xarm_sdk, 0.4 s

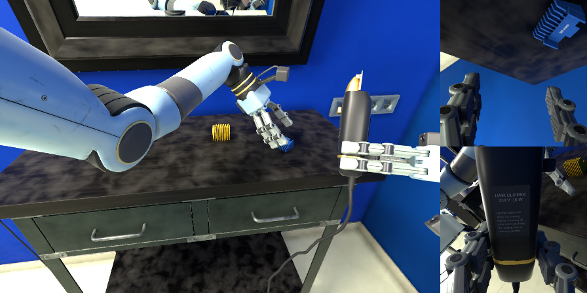R 529 73 140, -23 96 -15, 83 12 -55, 39. L 639 226 85, 28 -62 -73, 96 16 24, 68. Camera 144 54 362, 67 51 -54, 60 -80 0
right.set_servo_cartesian([528.9, 72.6, 139.9, -104.9, -55.2, 26.0])
right.set_gripper_position(316)
left.set_servo_cartesian([639.2, 225.7, 85.5, 161.9, 39.5, 87.5])
left.set_gripper_position(558)

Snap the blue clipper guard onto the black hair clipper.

right.set_servo_cartesian([528.6, 72.4, 141.0, -104.8, -55.5, 25.9])
right.set_gripper_position(241)
left.set_servo_cartesian([669.5, 238.9, 68.7, 178.7, 29.2, 132.1])
